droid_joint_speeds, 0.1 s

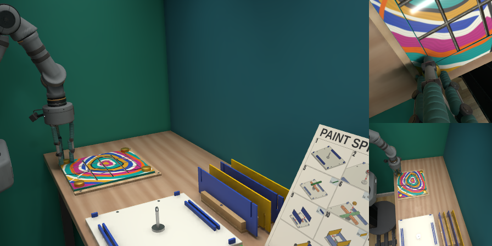R joints -81 69 18 136 -7 30 -11, 338 209 33, 1 0 -100, 25 -97 0, 30. Torso joints 683. Base. Camera 138 -1195 522, 42 87 -27, 89 -45 -5

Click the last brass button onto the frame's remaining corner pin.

[-0.01, 0.01, 0.09, 0.01, 0.03, -0.12, 0.03, 0.84, -0.001, 0.000, 0.000, 0.00]
